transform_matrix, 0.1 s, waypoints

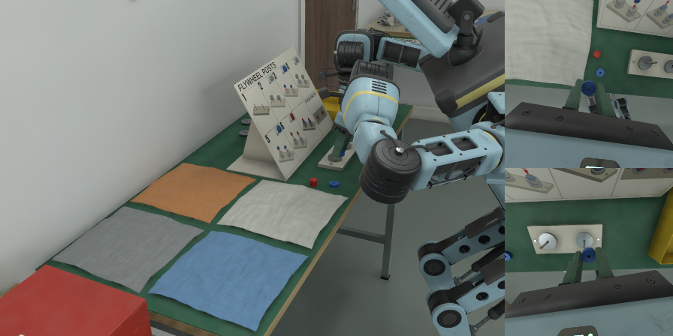R 418 -158 96, 0 -2 -100, -12 -99 2, 25. L 443 125 134, 28 -13 -95, -42 -91 0, 25. Base. Camera 466 1365 721, 14 -88 -46, -99 -14 -4
right matrix: 0.993 -0.118 0.002 0.418 -0.118 -0.993 -0.022 -0.158 0.005 0.021 -1.000 0.096; gripper: 0.025
left matrix: 0.863 -0.424 0.275 0.443 -0.404 -0.906 -0.131 0.125 0.304 0.002 -0.953 0.134; gripper: 0.025
base: 0.000 0.000 0.000

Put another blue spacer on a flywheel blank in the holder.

right matrix: 0.993 -0.119 0.006 0.423 -0.119 -0.993 -0.019 -0.149 0.008 0.018 -1.000 0.096; gripper: 0.020
left matrix: 0.860 -0.426 0.280 0.443 -0.405 -0.905 -0.132 0.125 0.310 0.000 -0.951 0.134; gripper: 0.020
